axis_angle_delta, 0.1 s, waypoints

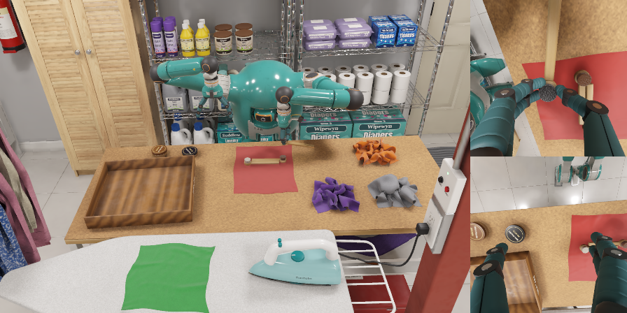R 370 -237 193, 0 0 -100, 0 100 0, 126, tips 0 -75 146, 12 74 147, -12 74 147. L 406 72 73, -9 3 -100, 97 -22 -9, 17, tips 0 18 145, 12 -13 146, -12 -18 146. Base. Camera 1967 -32 1102, -81 -6 -58, -4 100 -5

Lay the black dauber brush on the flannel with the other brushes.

right position: 0.0 0.0 0.0; rotation: 0.94 -0.27 0.21 0.1
left position: 2.8 -5.0 0.1; rotation: -0.08 -0.03 -1.00 3.1; gripper: 0.2; thumb: 0.0 -0.9 -0.3; index: 0.0 0.7 -0.2; middle: 0.0 0.7 -0.2
base: 0.0 0.0 0.0
